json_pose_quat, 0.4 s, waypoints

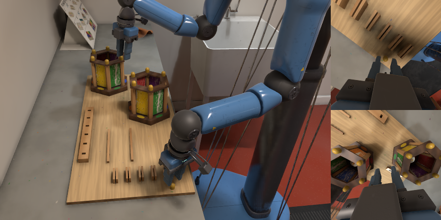R 526 -215 221, 10 0 -99, 70 -71 7, 30. L 393 299 58, 7 -12 -99, -86 -50 0, 29. Base. Camera 521 884 726, -13 -81 -58, -99 13 4
{"right": {"position": [0.526, -0.215, 0.221], "rotation": [0.018, 0.923, 0.381, 0.048], "gripper": 0.030}, "left": {"position": [0.393, 0.299, 0.058], "rotation": [0.035, 0.865, -0.497, 0.062], "gripper": 0.029}, "base": [0.000, 0.000, 0.000]}

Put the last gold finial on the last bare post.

{"left": {"position": [0.393, 0.299, 0.037], "rotation": [0.035, 0.865, -0.497, 0.061]}}
